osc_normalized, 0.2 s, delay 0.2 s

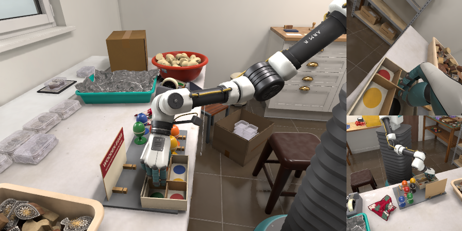R 545 -375 56, 9 2 -100, 70 71 7, 0, tips 15 41 124, 24 53 126, 7 54 125, -10 43 56, -22 42 51. Base. Camera 759 5 546, -49 -70 -52, -81 58 -2

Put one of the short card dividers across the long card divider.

[-0.004, 0.000, 0.015, 0.041, 0.035, 0.000, 1.00, 0.000, 0.000, 0.000, 0.000, 0.000, 0.000, 0.000, 0.000, 0.000, 0.000, 0.000, 0.000, 0.000, 0.000, 0.000, 0.000, 0.000, 0.000]
